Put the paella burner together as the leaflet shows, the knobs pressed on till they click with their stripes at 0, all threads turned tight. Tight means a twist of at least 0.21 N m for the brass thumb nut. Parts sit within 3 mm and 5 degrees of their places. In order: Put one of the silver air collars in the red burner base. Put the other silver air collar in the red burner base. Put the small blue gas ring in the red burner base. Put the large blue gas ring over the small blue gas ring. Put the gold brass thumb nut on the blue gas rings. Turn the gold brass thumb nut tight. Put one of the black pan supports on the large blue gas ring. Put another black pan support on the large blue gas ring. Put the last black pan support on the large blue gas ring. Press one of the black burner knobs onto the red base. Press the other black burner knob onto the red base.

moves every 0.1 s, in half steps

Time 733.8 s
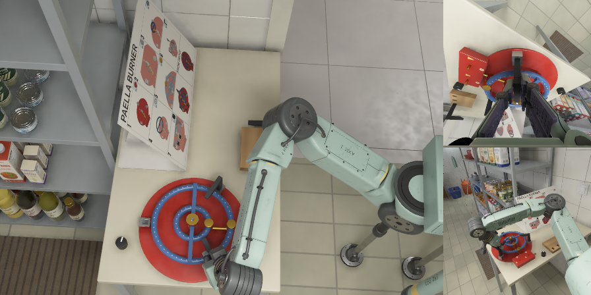C564 R499803326480589541411500455012e540743387

R500516500
hold
R502502501
hold
hold
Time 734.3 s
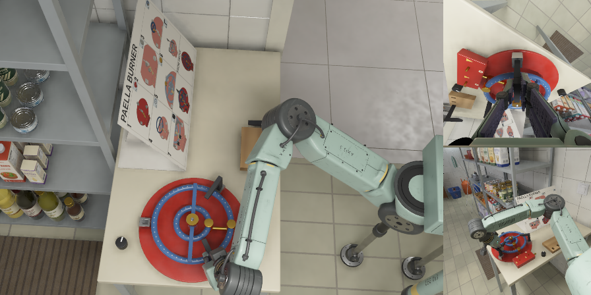C564 R499805326480589541411500455012e539744387

R500504500501500498510
R500504500501500498509
hold
hold
hold
hold
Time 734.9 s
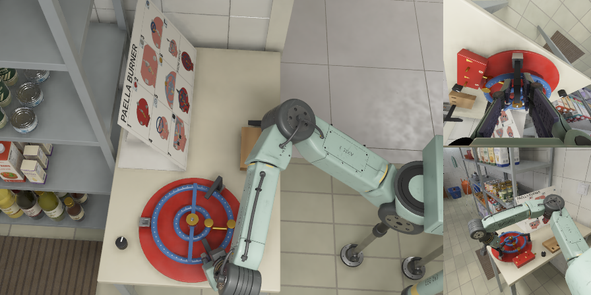C564 R499805326480589541411501455021e539744386

R500474500500500500506
R504450506498498499500
R514434533499490497500
R525442562501482494500e548472563
R534464585502476490500e558486585
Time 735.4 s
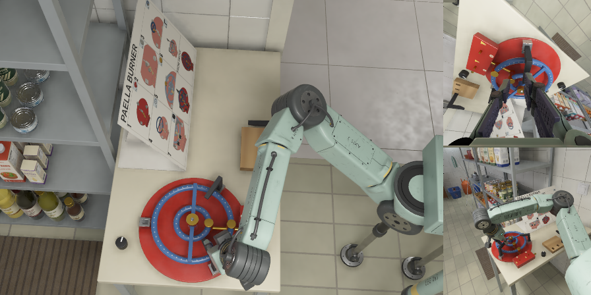C564 R502793334479590539415503448027e545740393

R541486599501472487500e565504599
R545500606501470487500e573518607
R545502606500470489500e578526601
R544502603502470490500e583532594
R544500607503468488500e591538591
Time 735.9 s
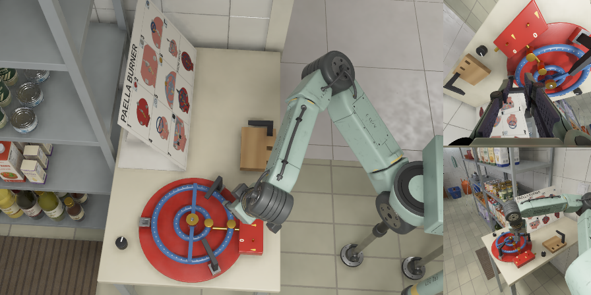C564 R514792360478592534433510427027e565744419

R543500605503470488500e596536580
R545500606503470488500e618516570
R544502603502470490500e624520562
R545500606502468490500e633518551
R544500603502468490500e630522538
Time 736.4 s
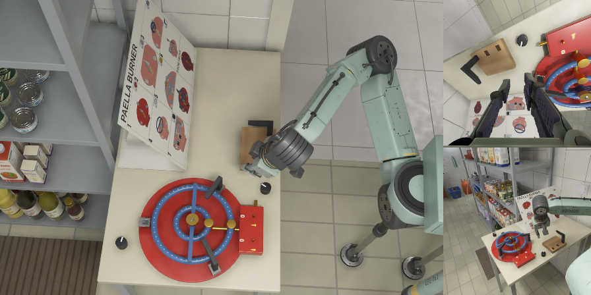C564 R525792387477593528457516411027e594751436

R543500605502470490500e633516527
R544500603501470492500e627520515
R544500603503470493500e616534510
R540500592502470495500e595538503
R534500581502474495500e587514493
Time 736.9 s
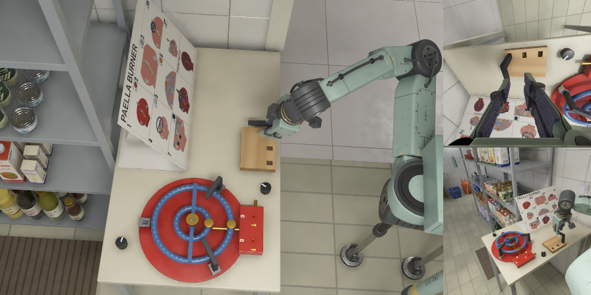C564 R536792413476594523483519403027e625759440

R525500562502482495500e564498489
R516500538503490497500
R507500518503494499500
hold
R500500500500500500500
hold
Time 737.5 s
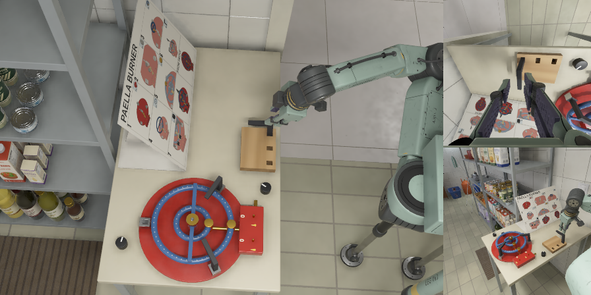C564 R540792420476594522491521403027e635760439

hold
hold
R497508501494500493500
R494516504487500485500
R488528508479500478500
R485534509475500473500e456490505
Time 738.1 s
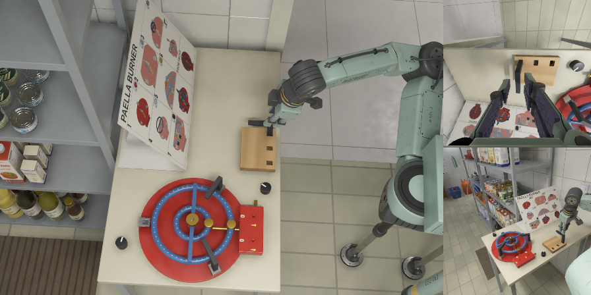C564 R538795420484598514492513401027e630761440

R488542508475498473500e461480500
R490544507479500478500e469488501
R496542505489500486500
R497534501
R501518498500500500500
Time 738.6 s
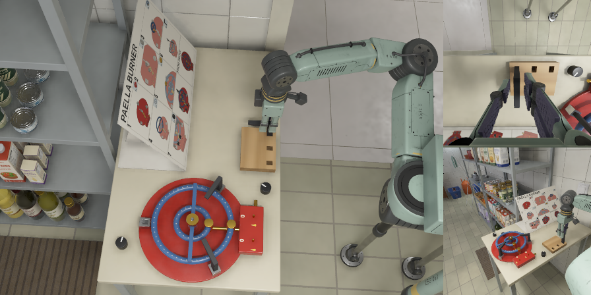C564 R536806422500600500494500400027e623760441

hold
R500500500
hold
hold
R500500500500500500473
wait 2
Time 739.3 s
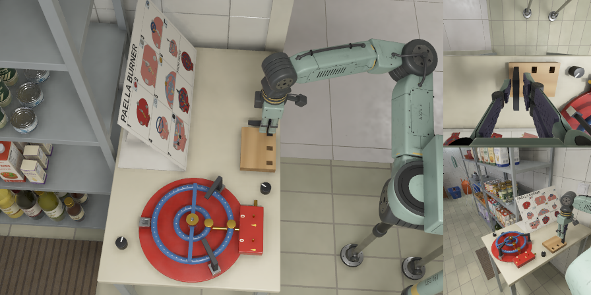C564 R536806422500600500494500400020e623760441

hold
hold
hold
hold
hold
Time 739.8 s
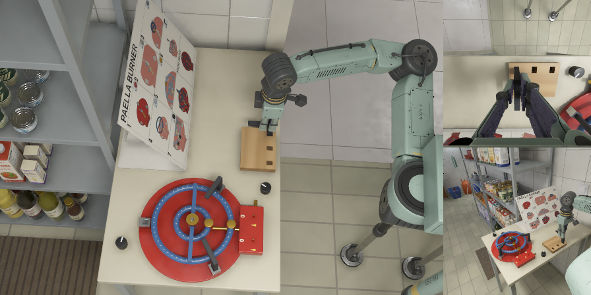C564 R536806422500600500494500400012e623760441

hold
hold
R498476499500498500500
R492452494500492500500
R472444479500470500500e460474495
R453454459500446500500e435482497
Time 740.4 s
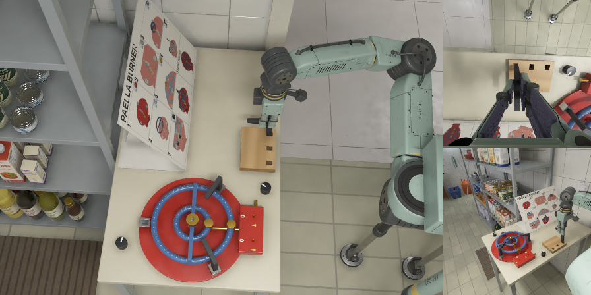C564 R534799420500600500502500400012e620757440

R440468449501432498500e418494498
R437478445500430500500e412502496
R439486446498430499500e422484487
R437488445498428499500e426472480
R436488447500430500500e422482478
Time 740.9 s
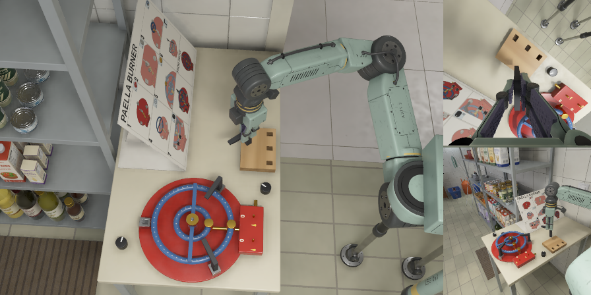C564 R518794407502600499560498420012e599754438

R436486447500430500500e419498479
R436486447498428499500e418506477
R437488445498428499500e418508472
R437488445497430501500e422508469
R437486445497428501500e421506465
